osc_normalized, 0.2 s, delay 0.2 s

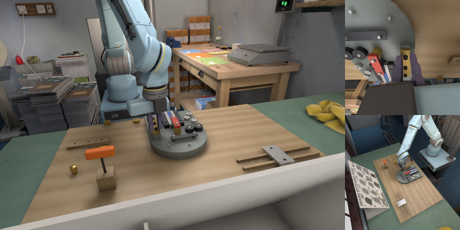R 529 105 75, -1 0 -100, 19 -98 0, 15. Camera 1021 46 349, -88 19 -44, 23 97 -4

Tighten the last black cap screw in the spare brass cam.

[-0.005, -0.015, 0.000, 0.000, 0.002, 0.692, 0.60]
